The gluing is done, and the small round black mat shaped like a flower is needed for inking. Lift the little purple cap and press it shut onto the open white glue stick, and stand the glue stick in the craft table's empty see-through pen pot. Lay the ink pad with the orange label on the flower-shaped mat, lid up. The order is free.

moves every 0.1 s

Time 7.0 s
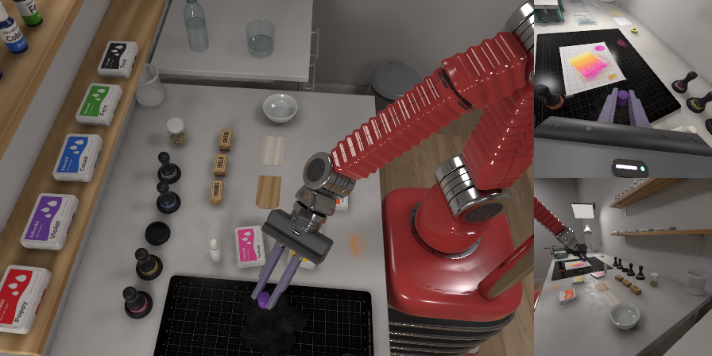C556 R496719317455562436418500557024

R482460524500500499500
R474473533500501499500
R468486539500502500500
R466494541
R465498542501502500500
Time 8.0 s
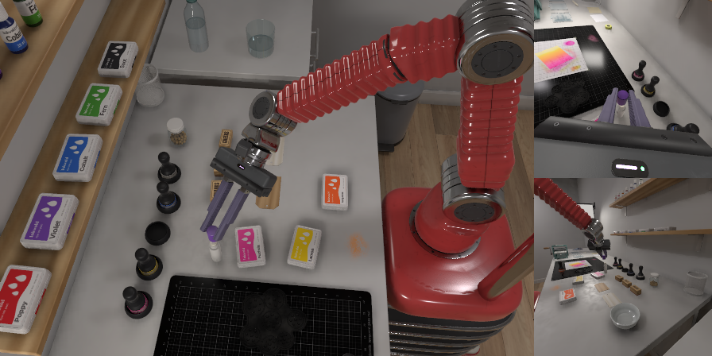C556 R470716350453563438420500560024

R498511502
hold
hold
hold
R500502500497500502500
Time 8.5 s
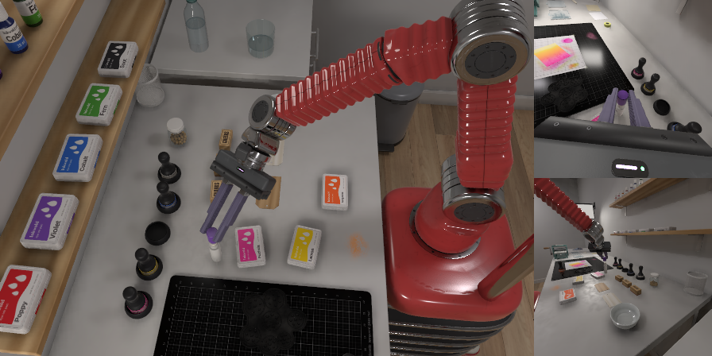C556 R469718350452562438421500561024

R500503501494500504500
R499504501493500505500
R499503502494500505500
R500505501495500504500
R501505501496500504500
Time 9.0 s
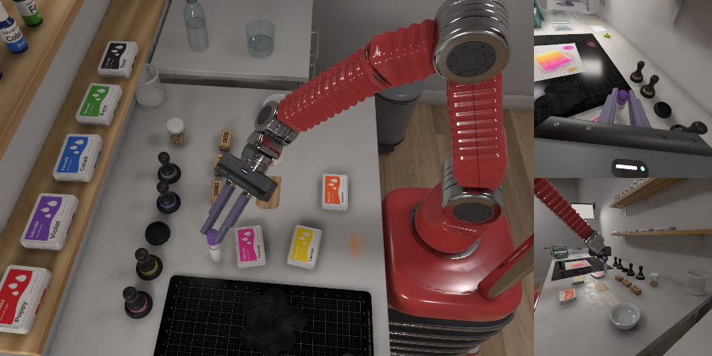C556 R469721351448552432420500561024

R501505501
R501504501
R500504501
R500504500501500499500
R499505498505500496500
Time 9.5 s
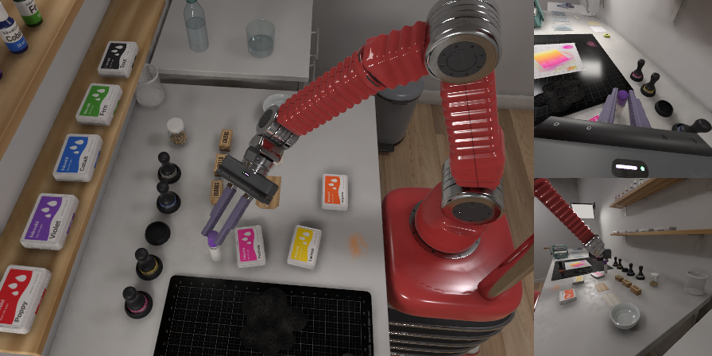C556 R469724351448551432420500561024

R499506497509500493500
R499507498508500494500
R499507499505500496500
R500508499
R501509499
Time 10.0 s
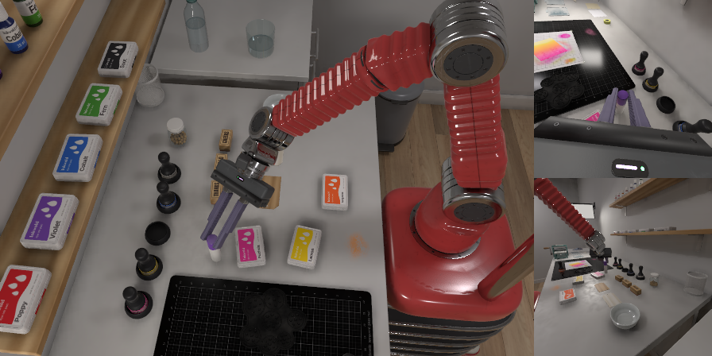C556 R469726350452561437420500561024

R501509500
R501508500
R501500499
R501492499
R500484499
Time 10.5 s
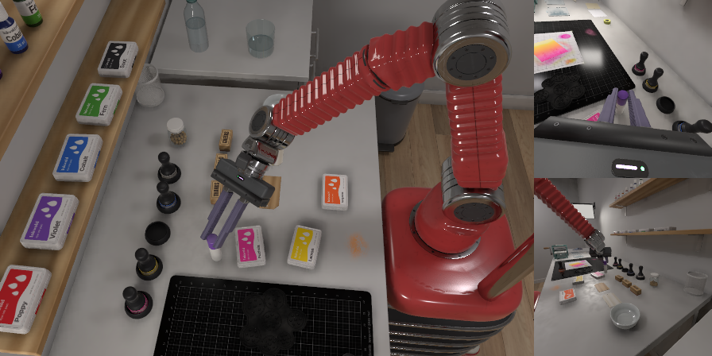C556 R469725350452561437421500561024

R500482500
R501487500
hold
R500498500
hold
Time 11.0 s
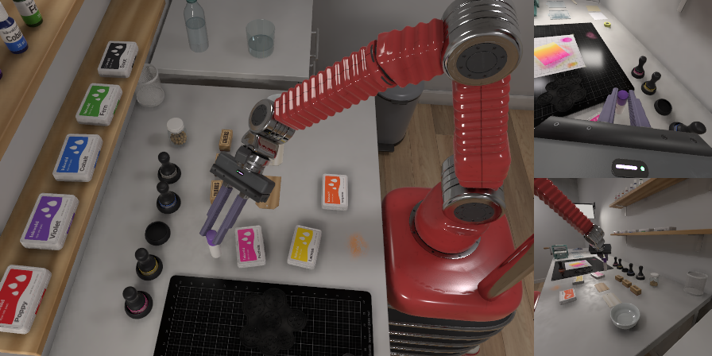C556 R469721350452561437420500561024

hold
R501487500
R501474500
R501460501
R500453504
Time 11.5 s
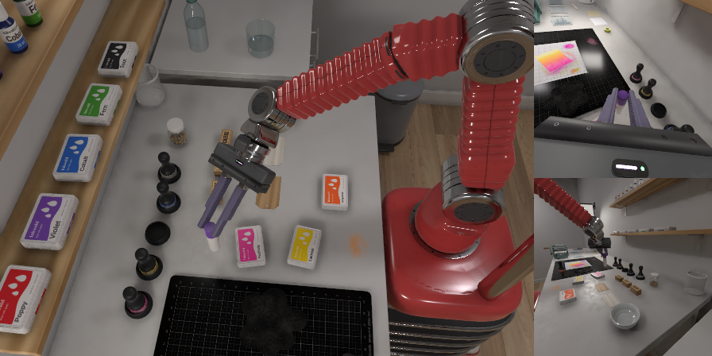C556 R469709351452561437421500561024

R497453517500502500500
R494461530500504500500
R490476543500508500500
R487489552500511500500
R486497557500513500500
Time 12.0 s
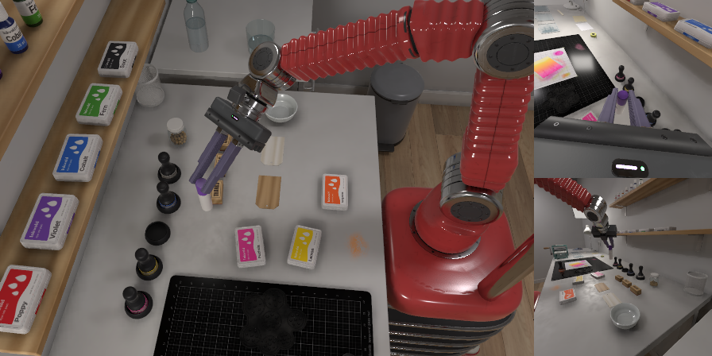C556 R464696370445561444429500570024

R486500558500513500500
R486500558500512500500
R486500559500512500500
R486500559501512500500
R487499559501512500500
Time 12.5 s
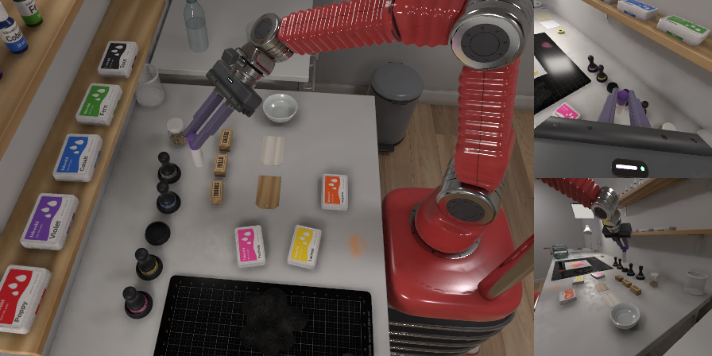C556 R457696401434562457445501584024

R487499558501512500500
R487499558500512500500
R486500559500512500500
R487500560500512500500
R487500559501512501500
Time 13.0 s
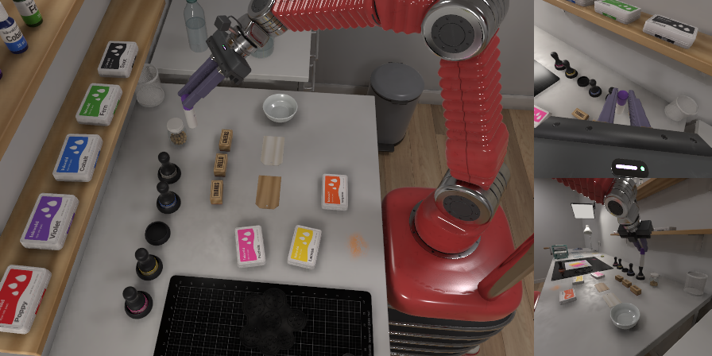C556 R450697432427562471463501593024

R487499558501512501500
R487499558500512500500
R488499559500512500500
R488499559500512500500
R487499558501512500500
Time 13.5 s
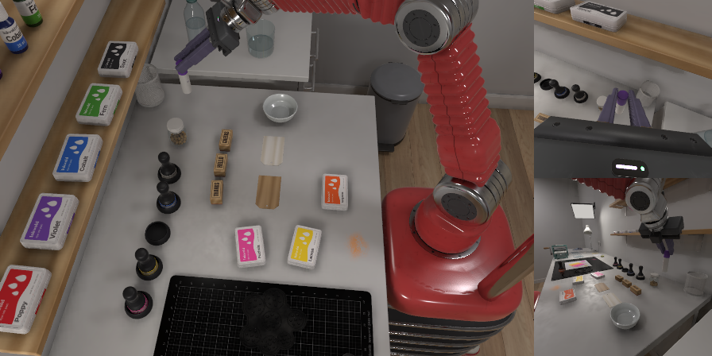C556 R443697462423562486483501599024

R484500553501513500500
R480500546500513501500
R471500536500509501500
R464501526
R465502514
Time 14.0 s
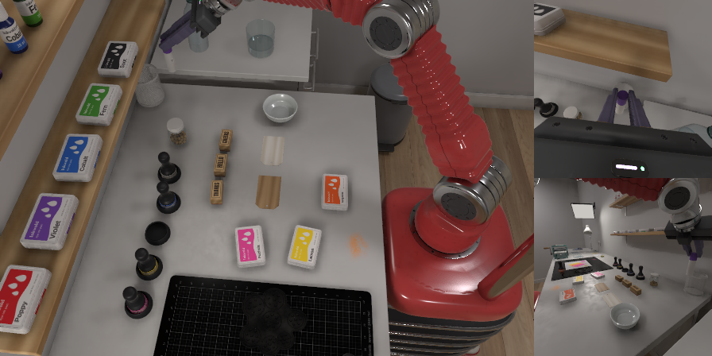C556 R430698482422562497497501600024

R473500505
R485498500
hold
hold
hold
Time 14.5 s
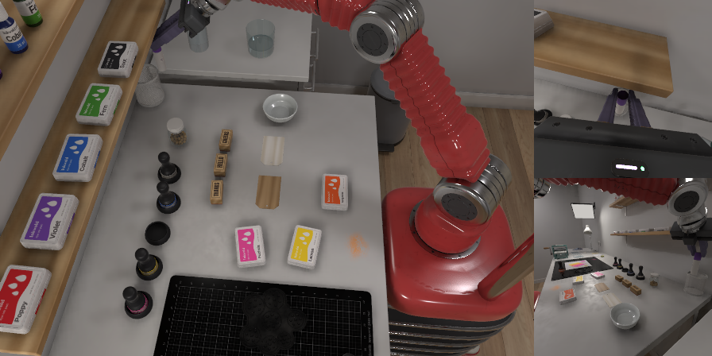C556 R424698483421562498498501600024

R496499499500500503500
R491498499500500507500
R487499499500500511500
R486499500500500513500
R487505500500500512500
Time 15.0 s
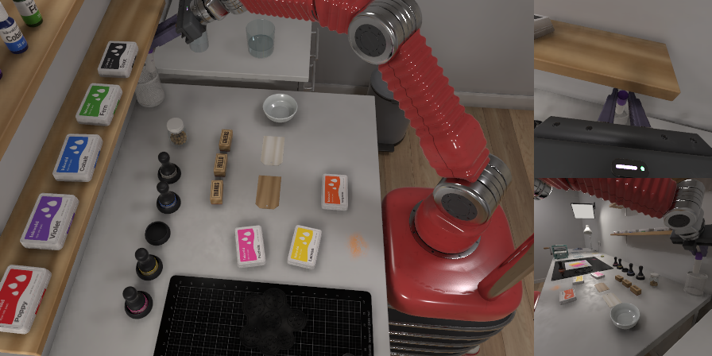C556 R419699482413549498498500600024

R488510501500500508500
R489517500
R489522500500500499500
R487527499500500494500
R485529499500500491500
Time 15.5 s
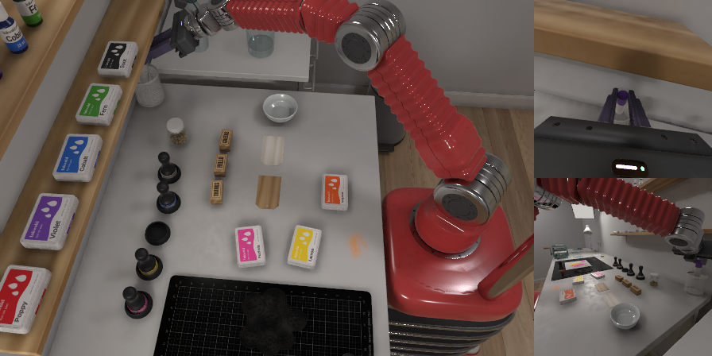C556 R412710482413550497497500600024

R487527499500500489500
R490525500500500489500
R494521500501501491500
R497520500501501495500
R499516500
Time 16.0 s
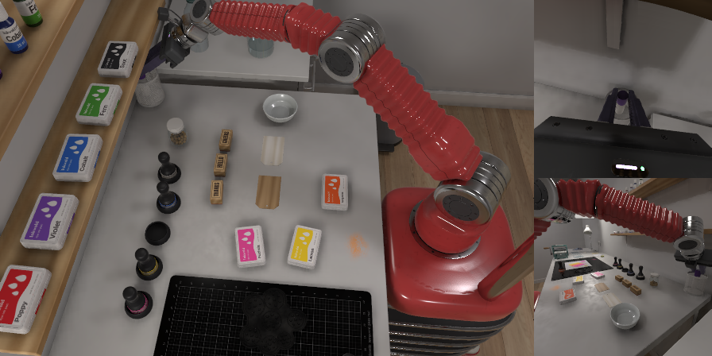C556 R408723482421562498498500600024

R500513500500500499510
R501506500500500500507
R501501500
hold
R500499500
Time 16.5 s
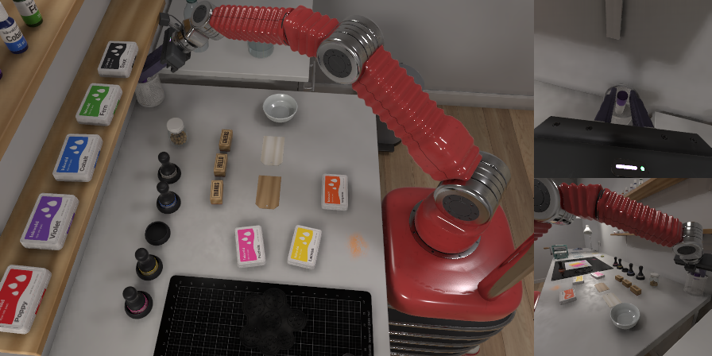C556 R408726482421562498498500600031

hold
hold
hold
R507489500
R514479500
R523467499
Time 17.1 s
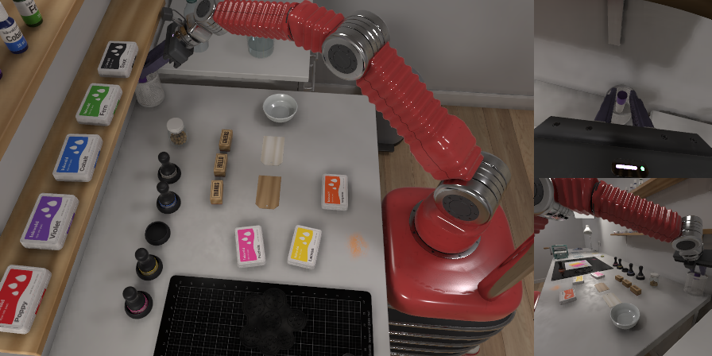C556 R412720482421561498498500600031

R530465495500500499540
R537471488500500495540
R541486479499500490540
R545497472499501487540
R548502467499501486540
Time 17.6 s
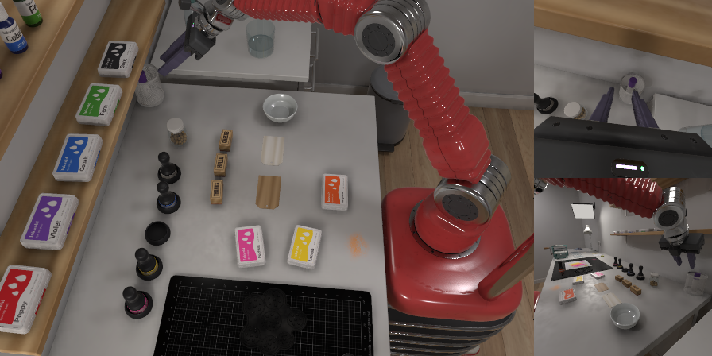C556 R432711473429571499499501600046

R550504465499501485540
R551505465499501485540
R551505466499501485540
R551505466499501485540
R551505466499501485540
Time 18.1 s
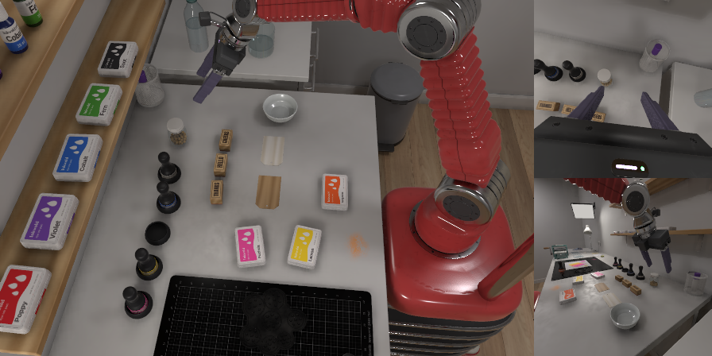C556 R458714455448586499502502600091

R551504466500501485539
R551504465499501485500
R551503465499501485500
R551503466499501485500
R551503465499500485500
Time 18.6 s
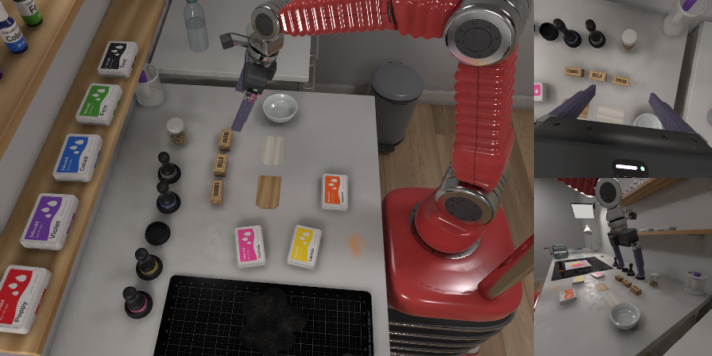C556 R484716437470595500504502600125

R552503465499501485500
R552502465499501485500
R551502466499501485500
R551502465499501485500
R552502465499501485500
